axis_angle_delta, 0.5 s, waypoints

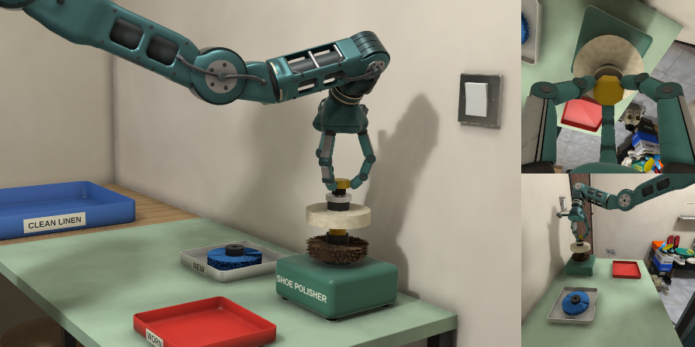R 621 144 234, 0 1 -100, 35 -94 -1, 37, tips 0 -27 152, 24 14 152, -22 13 151. Base. Camera 306 -1165 479, 13 98 -17, 99 -13 1

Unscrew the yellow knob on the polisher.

position: -0.1 0.1 0.0; rotation: -0.02 0.01 -1.00 29.0; gripper: 4.6; thumb: 0.0 -0.4 0.0; index: 0.4 0.2 0.0; middle: -0.4 0.3 0.0
base: 0.0 0.0 0.0
